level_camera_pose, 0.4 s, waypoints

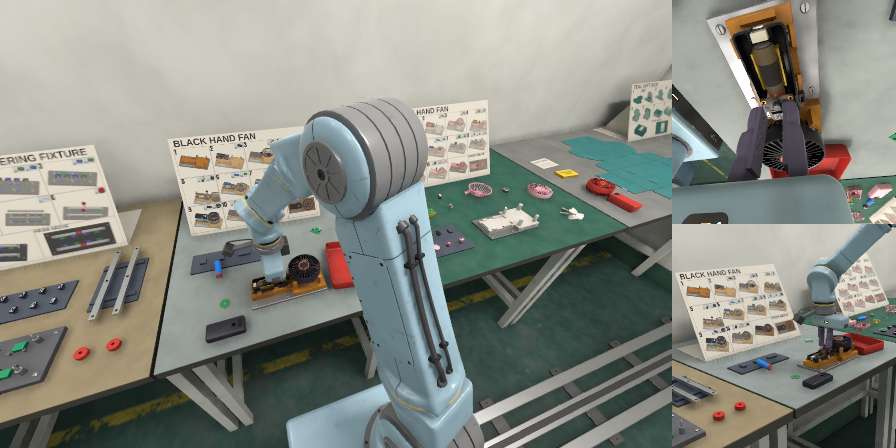R -153 517 414, 0 100 0, -32 0 95, 17. Base. Camera 584, 0 66 75, 100 0 0
R462629354500600500468500595017 B500500500

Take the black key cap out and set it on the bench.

R462631353
